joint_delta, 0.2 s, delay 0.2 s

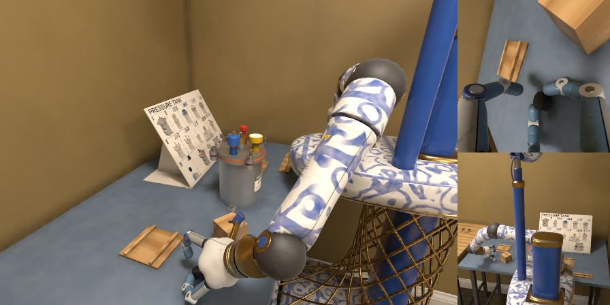R joints -91 77 -25 66 -31 57 -56, 367 486 18, 73 -28 -63, -59 21 -78, 36, tips 0 -27 132, 22 12 132, -22 12 132. Torso joints 582. Base. Camera 158 861 453, 30 -87 -38, -94 -33 0

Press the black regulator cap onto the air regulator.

R501490502504499504492509t500497501i504504501m496503500 B500500500
